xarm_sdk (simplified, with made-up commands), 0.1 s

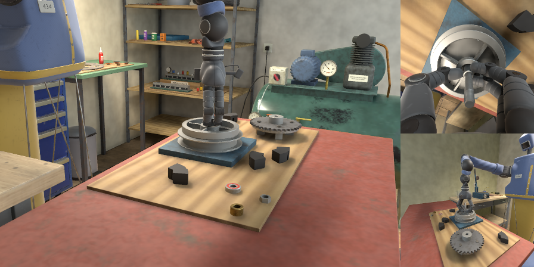R 795 -229 85, 0 0 -100, 34 -94 0, 13, tips 0 -20 159, 15 15 160, -15 16 161. Camera 1045 -1259 374, -25 92 -29, 96 27 3
arm.set_servo_cartesian([794.5, -229.1, 85.4, 180.0, -0.2, 19.9])
arm.set_gripper_position(72)
arm.move_thumb(0.0, -20.0, 158.6)
arm.move_index(15.2, 15.0, 160.3)
arm.move_middle(-15.2, 15.9, 160.6)

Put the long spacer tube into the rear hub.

arm.set_servo_cartesian([794.6, -228.9, 85.6, 180.0, -0.2, 19.9])
arm.set_gripper_position(141)
arm.move_thumb(0.0, -27.0, 158.6)
arm.move_index(15.2, 24.0, 160.3)
arm.move_middle(-15.2, 24.9, 160.6)
